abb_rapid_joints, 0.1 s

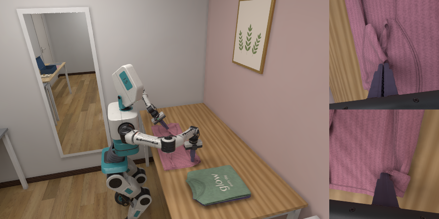R joints 96 46 -104 89 95 -80 -47, 511 -265 17, 0 0 -100, 100 0 0, 0. L joints 100 56 -112 140 49 -76 2, 431 201 48, 56 0 -83, -83 0 -56, 2. Torso joints 280. Base. Camera 34 -1458 1050, 20 88 -43, 97 -24 -3
T_ROB_R: MoveAbsJ [96.1,45.5,-104.3,88.8,94.7,-80.4,-47.5], vmax, fine, tool0;
T_ROB_R: g_MoveTo 0.0;
T_ROB_L: MoveAbsJ [100.4,56.5,-111.8,140.4,48.6,-75.6,1.6], vmax, fine, tool0;
T_ROB_L: g_MoveTo 2.1;
Set_torso [280.4];
Set_base [0.0,0.0,0.0];

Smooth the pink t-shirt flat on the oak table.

T_ROB_R: MoveAbsJ [95.9,45.4,-104.4,88.6,94.6,-80.3,-47.5], vmax, fine, tool0;
T_ROB_L: MoveAbsJ [97.6,55.7,-113.5,143.0,40.3,-78.1,6.7], vmax, fine, tool0;
T_ROB_L: g_MoveTo 0.8;
Set_base [-0.1,0.0,0.0];
